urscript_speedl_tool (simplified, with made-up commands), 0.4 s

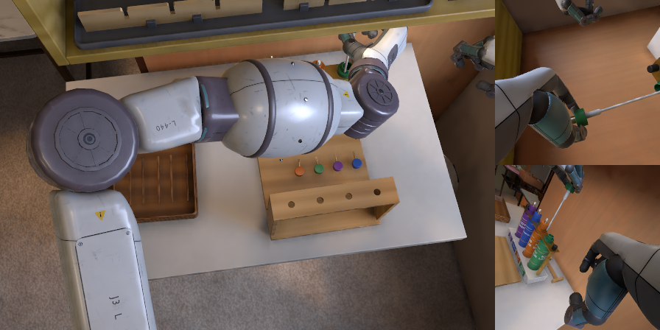R 482 926 540, -23 95 20, -72 -31 62, 28, tips 24 24 133, 25 91 135, 9 54 93. L 209 789 581, -39 37 84, -89 9 -45, 13, tips 21 -36 153, 23 -82 154, 9 -56 79. Base. Camera 1195, 0 94 34, 100 0 0

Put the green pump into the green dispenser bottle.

right: speedl(in_tool([0.000, 0.000, 0.000, 0.00, 0.00, 0.00]), a=5)
right: rq_move(195)
right: set_thumb([0.000, 0.000, 0.000])
right: set_index([0.000, 0.000, 0.000])
right: set_middle([0.000, 0.000, 0.000])
left: speedl(in_tool([-0.006, -0.048, 0.003, 0.06, -0.09, 0.10]), a=5)
left: rq_move(255)
left: set_thumb([0.000, 0.000, 0.000])
left: set_index([0.000, 0.000, 0.000])
left: set_middle([0.000, 0.000, 0.000])
set_base([0.000, 0.000, 0.000])
